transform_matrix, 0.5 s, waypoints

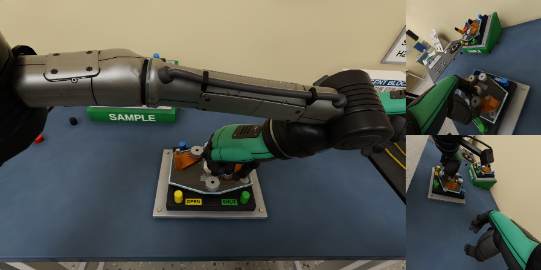R 359 -406 107, 0 1 -100, 77 64 1, 33, tips 15 23 124, 23 71 125, 7 71 125, -10 40 66, -21 39 60. L 378 -147 76, 2 2 -100, -70 -72 -3, 20, tips 15 -29 124, 24 -65 125, 7 -63 125, -10 -40 58, -21 -40 53. Base. Head -16 32. Camera 175 -24 380, 69 -23 -69, -26 -96 6
right matrix: -0.643 0.766 -0.001 0.359 0.766 0.643 0.011 -0.406 0.009 0.006 -1.000 0.107; gripper: 0.033; thumb: 0.015 0.023 0.124; index: 0.023 0.071 0.125; middle: 0.007 0.071 0.125; ring: -0.010 0.040 0.066; little: -0.021 0.039 0.060
left matrix: 0.719 -0.695 0.015 0.378 -0.695 -0.718 0.025 -0.147 -0.006 -0.028 -1.000 0.076; gripper: 0.020; thumb: 0.015 -0.029 0.124; index: 0.024 -0.065 0.125; middle: 0.007 -0.063 0.125; ring: -0.010 -0.040 0.058; little: -0.021 -0.040 0.053
base: 0.000 0.000 0.000
head: -0.273 0.558

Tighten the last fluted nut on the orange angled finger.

right matrix: -0.643 0.766 -0.001 0.359 0.766 0.643 0.011 -0.406 0.009 0.007 -1.000 0.107; index: 0.023 0.070 0.125
left matrix: 0.721 -0.692 0.015 0.377 -0.692 -0.721 0.024 -0.152 -0.006 -0.028 -1.000 0.076; gripper: 0.005; thumb: 0.016 -0.038 0.122; index: 0.023 -0.058 0.124; middle: 0.006 -0.059 0.124; ring: -0.011 -0.042 0.056; little: -0.021 -0.041 0.052
head: -0.275 0.556
